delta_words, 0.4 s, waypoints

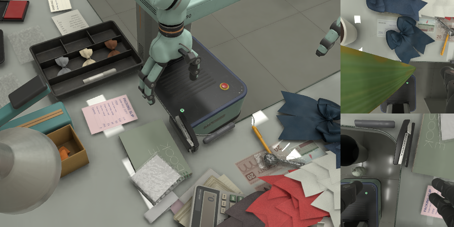R 37 730 633, 5 99 -10, -84 -1 -55, 126, tips 0 -75 176, 15 73 178, -15 73 178. L 472 573 681, 0 100 0, -81 0 -59, 152, tips 0 92 177, 15 -91 178, -15 -91 178. Camera 838, 4 81 59, 100 -5 0

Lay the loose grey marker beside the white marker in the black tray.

R right 132 down 16 near 72 tipnear 19 ccw 8 tipright 11 open 1t500500500i500501500m500500500 L right 0
